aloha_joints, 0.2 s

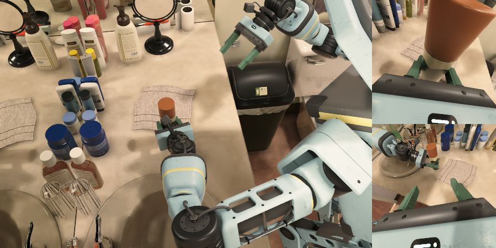R joints 98 10 -42 100 -104 79 -9, 521 86 1021, 12 81 -58, 99 -15 0, 80. L joints -40 103 48 118 -7 -15 -84, 576 324 851, 82 -39 -41, -42 -91 3, 51. Torso joints 324. Camera 11 736 1744, 46 -40 -79, -68 -73 -3
[-0.703, 1.806, 0.836, 2.062, -0.118, -0.263, -1.462, 0.46, 1.713, 0.172, -0.735, 1.739, -1.818, 1.387, -0.155, 0.73, 0.324]

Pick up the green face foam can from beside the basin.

[-0.743, 1.838, 0.883, 2.015, -0.180, -0.096, -1.453, 0.37, 1.767, 0.115, -0.796, 1.675, -1.886, 1.407, -0.078, 0.73, 0.324]
